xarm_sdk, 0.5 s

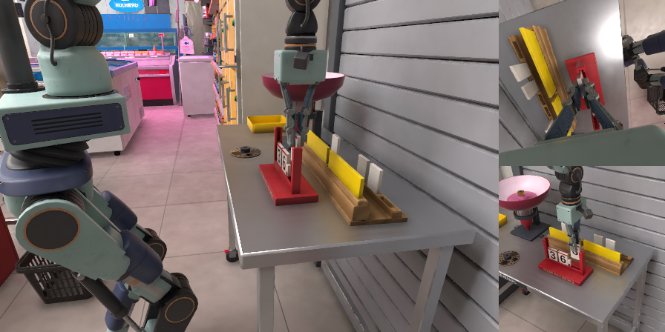R 411 -284 882, 0 0 -100, -91 41 0, 7. Base. Camera -26 -778 1076, 50 78 -37, 84 -54 -1
arm.set_servo_cartesian([410.9, -284.4, 882.4, 179.8, 0.0, -114.2])
arm.set_gripper_position(41)
base.move(0.0, 0.0, 0.0)

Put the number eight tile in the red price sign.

arm.set_servo_cartesian([404.6, -283.0, 842.9, 179.7, 0.0, -114.2])
arm.set_gripper_position(2)
base.move(0.0, 0.1, 0.0)
